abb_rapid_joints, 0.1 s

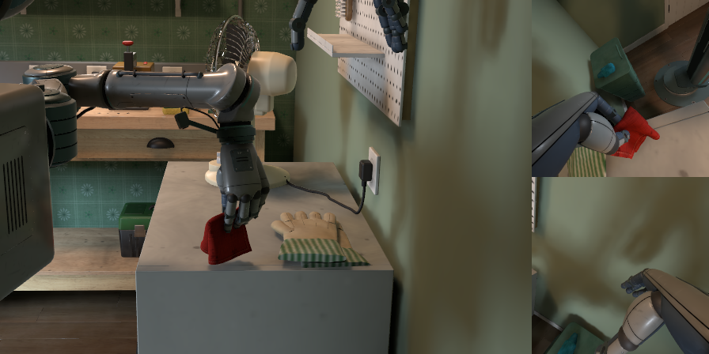R joints 146 -2 73 61 93 93 -161, 504 145 425, 0 0 -100, 97 25 0, 93, tips 15 -10 122, 21 103 119, 4 105 123, -13 105 119, -28 101 98. L joints 89 120 96 128 -45 -100 -20, 289 429 87, -19 33 -92, -49 78 38, 0, tips 17 -44 122, 21 -60 122, 3 -51 124, -13 -49 119, -28 -52 107. Torso joints 826. Camera 592 -723 501, -20 94 -27, 98 21 2
T_ROB_R: MoveAbsJ [145.9,-2.0,73.2,60.8,92.7,93.0,-161.4], vmax, fine, tool0;
T_ROB_R: g_MoveTo 93.1;
T_ROB_R: Set_thumb [14.8,-9.7,122.0];
T_ROB_R: Set_index [21.3,103.4,119.1];
T_ROB_R: Set_middle [3.9,105.1,122.9];
T_ROB_R: Set_ring [-12.6,105.4,119.5];
T_ROB_R: Set_little [-28.4,101.5,98.4];
T_ROB_L: MoveAbsJ [88.7,120.5,95.6,128.1,-45.0,-100.2,-20.2], vmax, fine, tool0;
T_ROB_L: g_MoveTo 0.0;
T_ROB_L: Set_thumb [16.5,-44.2,122.0];
T_ROB_L: Set_index [21.1,-60.4,122.4];
T_ROB_L: Set_middle [2.7,-51.5,124.2];
T_ROB_L: Set_ring [-12.8,-49.4,119.5];
T_ROB_L: Set_little [-27.5,-51.6,106.5];
Set_torso [826.1];

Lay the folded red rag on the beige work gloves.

T_ROB_R: MoveAbsJ [145.9,-2.1,73.1,60.7,92.7,93.0,-161.4], vmax, fine, tool0;
T_ROB_L: MoveAbsJ [90.4,120.6,95.7,122.4,-41.0,-98.4,-20.7], vmax, fine, tool0;
T_ROB_L: Set_thumb [17.4,-59.8,114.2];
T_ROB_L: Set_index [20.2,-53.2,120.3];
T_ROB_L: Set_middle [4.9,-42.8,120.3];
T_ROB_L: Set_ring [-12.7,-49.4,119.5];
T_ROB_L: Set_little [-27.6,-51.1,106.6];
